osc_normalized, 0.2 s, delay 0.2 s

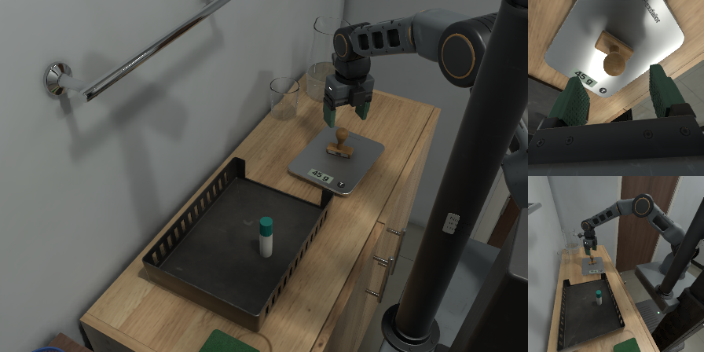R 396 460 132, 0 0 -100, 76 -65 0, 73. Camera -530 173 821, 64 35 -68, 48 -88 0

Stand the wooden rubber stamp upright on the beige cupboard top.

[-0.001, 0.004, -0.004, 0.000, 0.000, 0.000, -0.55]
